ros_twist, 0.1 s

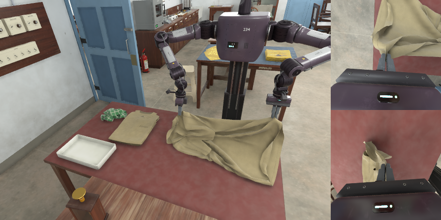R 423 -290 175, 15 0 -99, -98 -15 -15, 3. L 392 262 259, 11 1 -99, 6 -100 0, 4. Base. Camera 1441 124 932, -74 -38 -55, -41 91 -7

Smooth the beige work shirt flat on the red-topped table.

right_twist: {linear: {x: 0.028, y: -0.016, z: 0.112}, angular: {x: -0.07, y: -0.15, z: 0.31}}
right_gripper: {position: 0.000}
left_twist: {linear: {x: 0.051, y: -0.022, z: 0.118}, angular: {x: 0.01, y: -0.32, z: -0.11}}
left_gripper: {position: 0.000}
cmd_vel: {linear: {x: 0.000, y: 0.000}, angular: {z: 0.00}}
